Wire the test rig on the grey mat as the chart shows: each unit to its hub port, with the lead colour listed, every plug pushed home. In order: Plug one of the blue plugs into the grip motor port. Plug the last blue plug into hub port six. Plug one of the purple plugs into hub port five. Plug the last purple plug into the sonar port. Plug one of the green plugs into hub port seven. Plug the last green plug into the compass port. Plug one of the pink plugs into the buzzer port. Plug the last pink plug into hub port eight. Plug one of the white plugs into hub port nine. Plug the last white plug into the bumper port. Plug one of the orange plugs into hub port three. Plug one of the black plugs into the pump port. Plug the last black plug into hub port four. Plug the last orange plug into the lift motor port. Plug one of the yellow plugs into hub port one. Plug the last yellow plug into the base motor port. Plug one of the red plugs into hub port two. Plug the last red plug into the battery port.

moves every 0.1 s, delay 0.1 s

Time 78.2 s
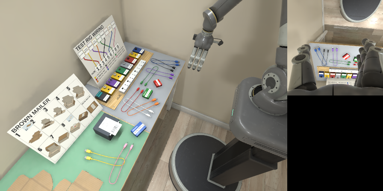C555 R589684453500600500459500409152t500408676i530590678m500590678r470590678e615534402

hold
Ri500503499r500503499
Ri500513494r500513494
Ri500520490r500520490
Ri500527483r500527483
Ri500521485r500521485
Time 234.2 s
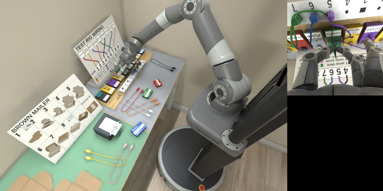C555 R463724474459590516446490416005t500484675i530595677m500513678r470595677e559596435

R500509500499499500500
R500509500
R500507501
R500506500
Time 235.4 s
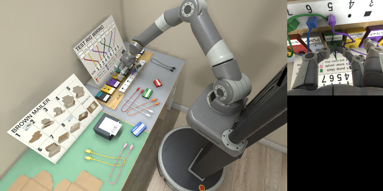C555 R463730474458590515447489416005t500485675i530595677m500513678r470595677e558600437

R500509500
hold
hold
R500503500
R500500500t500521490i500500499r500500499
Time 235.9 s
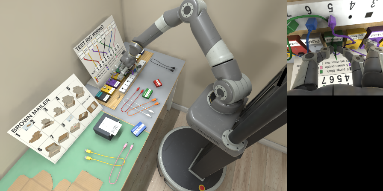C555 R463731474458590515447489416005t500485675i530595677m500513678r470595677e558600437

R500500500t500515494i500508496m500474487r500508496
Rt500503499i500520489m500492496r500520488
Rt500495501i500527483m500505500r500522486
Rt500494501i500521485m500507500r500519487
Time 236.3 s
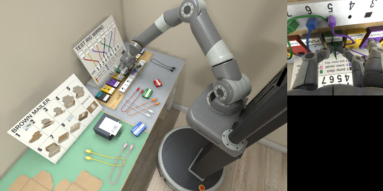C555 R463731474459590515447489416008t500483675i530613667m500515678r470611667e558600437

Rt500494501m500506500r500512491
Rr500508494
Rt500498500i500502498m500501500
hold
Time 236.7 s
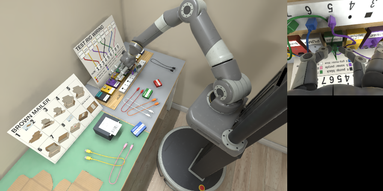C555 R463731474459590514447489416019t500478676i530624657m500520678r470625657e558600437

hold
R500488500500500499500t500497500m500503500
R501475499499500497500
R503463497497501491500
R504458493495500486500
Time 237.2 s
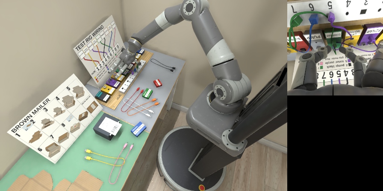C555 R464721474465593513446491417024t500475676i530625657m500523678r470625657e560595435

R503463476494494486500
R504475459495487488500
R504488449498483491500
R503498443499480495500
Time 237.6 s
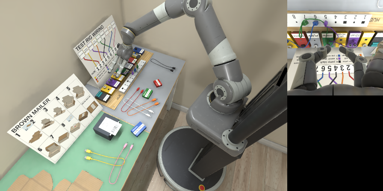C555 R467710458480598504459495409025t500475676i530625657m500523678r470625657e559588429

R503502440499479496500
R504502442500479497500
R503502441500479497500
R503502441499480497500
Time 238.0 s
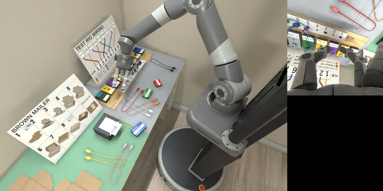C555 R468711432484599498491497401025t500475676i530625657m500523678r470625657e558583424

R503502442500480497500
R504502442500479497500
R503502441500479497500
R503502442501480497500
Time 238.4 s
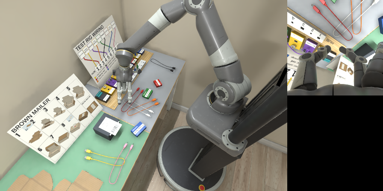C555 R470712406489599495522497403025t500475676i530625657m500523678r470625657e554580417

R503502442501480497500
R503502441501479498500
R503502441501479498500
R503502442501480498500e481503484
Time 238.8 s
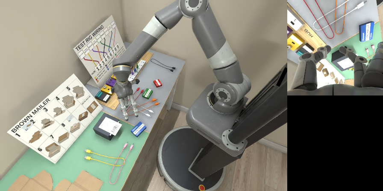C555 R472713380494600495552498415025t500475676i530625657m500523678r470625657e546579409

R504502441502480498500e480504483
R504502442502479498500e479504478
R503502441502479498500e478505475
R503502441502480499500
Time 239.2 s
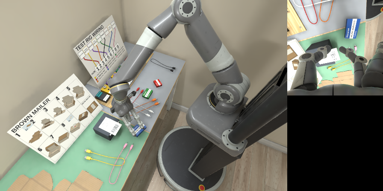C555 R474714354499600497576499435025t500475676i530625657m500523678r470625657e537581399

R503503442502480499500
R504506446502481499500
R503518458501485500500
R502530473500490500500
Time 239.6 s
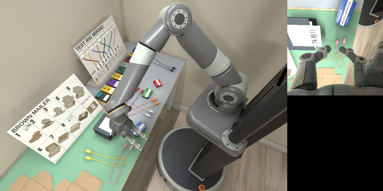C555 R476718330500600500591500459025t500475676i530625657m500523678r470625657e527586387

R501533488
R500528497500499500500
R500515500
hold
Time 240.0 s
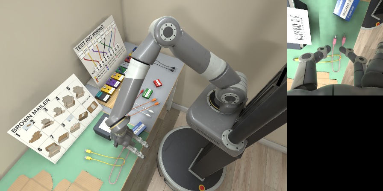C555 R476730327501600500593499463025t500475676i530625657m500523678r470625657e521593383

R501500500
hold
R500501500t500503500m500497500
R499509501t500504499i500499501m500494499r500499501
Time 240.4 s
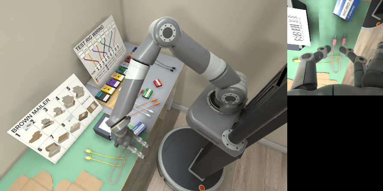C555 R476730327501600500593499463024t500475676i530625657m500523678r470625657e521593384

R499518502500500501500t500502500i500501500m500497500r500499500
R499520502t500505499i500498501m500494498r500499501
R499516501t500500501i500499500m500501500r500501498
R500512500i500501499m500502501r500504496
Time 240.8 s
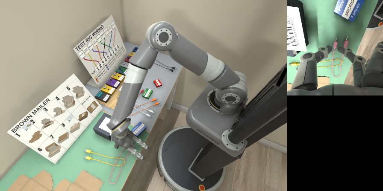C555 R476738328500600500593500463015t500479675i530621661m500517677r470622659e518597382

R500510500t500499500
R500505500
hold
R501501500499500500500t500499500r500505496
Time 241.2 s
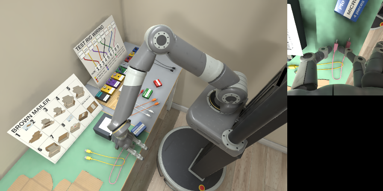C555 R476740328500600500593500463018t500478676i530623659m500520678r470622660e517599382

hold
Rr500502498
R501501500
Rt500499501
R501500500t500503500i500502498m500497500
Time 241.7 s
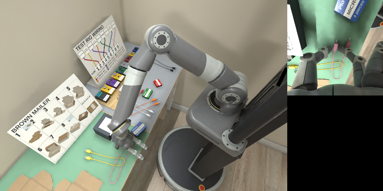C555 R476740328499600499593500463018t500478675i530623658m500519678r470625657e517599382

Rt500504500m500495500
Rt500505500
Rt500505500i500502498m500495500
Rt500505500m500495500
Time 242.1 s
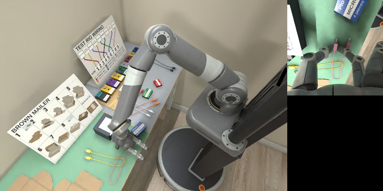C555 R476740328499600500593500463011t500481676i530623659m500515678r470625657e517599382

Rt500501500m500499500
Rt500503498i500501499m500495497r500497503
Rt500504498i500496503m500493497r500493506
R500500500t500506498i500494505m500492497r500493506
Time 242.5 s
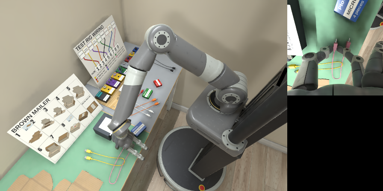C555 R476740328499600500593500463009t500482676i530621660m500514678r470623658e517599382

Ri500494505r500492506
R500499500i500497502r500492506
R500498500i500497502r500492506
R500496500r500492505
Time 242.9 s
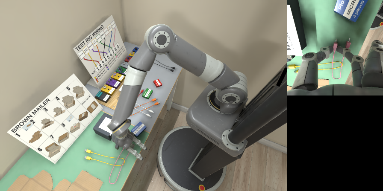C555 R476740328500600499593500463008t500483676i530613667m500514678r470613666e517598382

R500492500i500496502r500494504
R499482499500501500500
R498470497500502500500i500495503r500496502
R497459494500503500500i500494504
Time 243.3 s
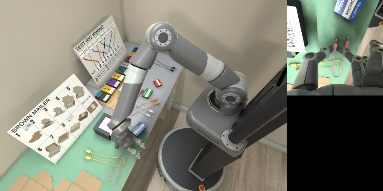C555 R475734327500600499592500462008t500483676i530608669m500514678r470607671e520594383

R495451492501503500500
R494448490501504499500r500496502
R493448490500504499500
R493448491500504499500i500500499
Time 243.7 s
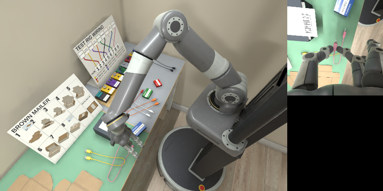C555 R473712323499600500590500457008t500483676i530603673m500514678r470602673e528582382

R492448490500504499500
R491449489500504499500i500499500
R488449489500504500500i500498501e510489493
R486450488500505500500
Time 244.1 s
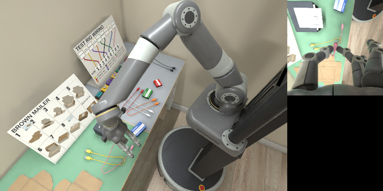C555 R470689319500600500587500452008t500483676i530602673m500514678r470600674e535575379

R484450488500505499500
R484450488500504499500
R485450489501504500500
R487449491501505500500
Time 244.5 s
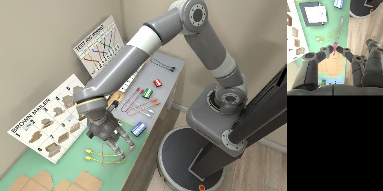C555 R463666314500600500584500446008t500483676i530601673m500514678r470600674e537572374

R490448493500505500500
R492448496500505500500
R495447497500505500500
R496448497500505500500
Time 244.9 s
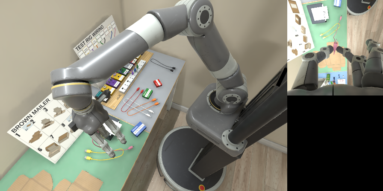C555 R459643311500600500580500440008t500483676i530600674m500514678r470600674e540569368

R496450498501504500500
R497459499501503500500
R498470499501503500500
R498485500
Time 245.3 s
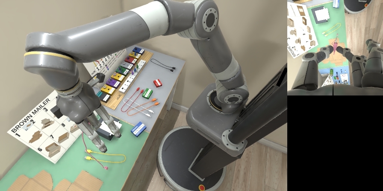C555 R458623310500600500576500435008t500483676i530600674m500514678r470600674e540569362

R499496500
hold
hold
hold
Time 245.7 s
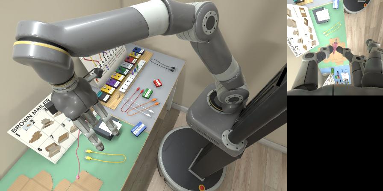C555 R458620310500600500576500434008t500483676i530600674m500514678r470600674e540569361

hold
hold
hold
hold
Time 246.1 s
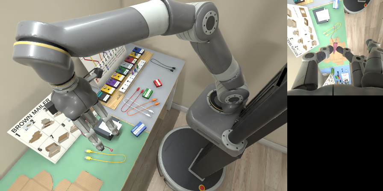C555 R458620310500600500576500434008t500483676i530600674m500514678r470600674e540569361

hold
hold
hold
hold
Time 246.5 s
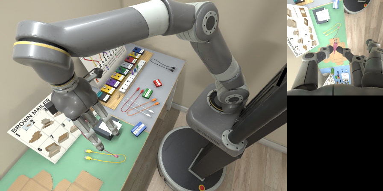C555 R458620310500600500576500434008t500483676i530600674m500514678r470600674e540569361

hold
hold
hold
hold
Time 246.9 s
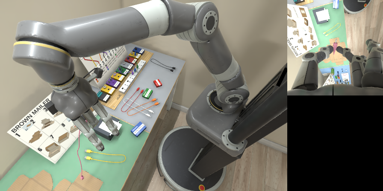C555 R458620310500600500576500434008t500483676i530600674m500514678r470600674e540569361

hold
hold
hold
hold
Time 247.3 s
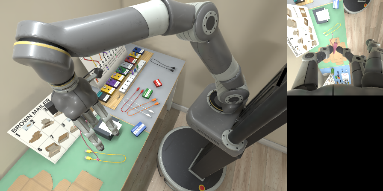C555 R458620310500600500576500434008t500483676i530600674m500514678r470600674e540569361

hold
hold
hold
hold
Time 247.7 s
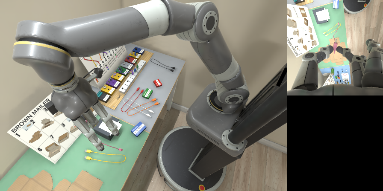C555 R458620310500600500576500434008t500483676i530600674m500514678r470600674e540569361

hold
hold
hold
hold
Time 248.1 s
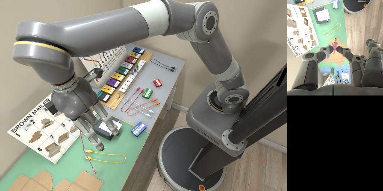C555 R458620310500600500576500434008t500483676i530600674m500514678r470600674e540569361

hold
hold
hold
hold
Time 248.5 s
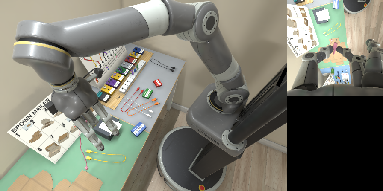C555 R458620310500600500576500434008t500483676i530600674m500514678r470600674e540569361

hold
hold
hold
hold
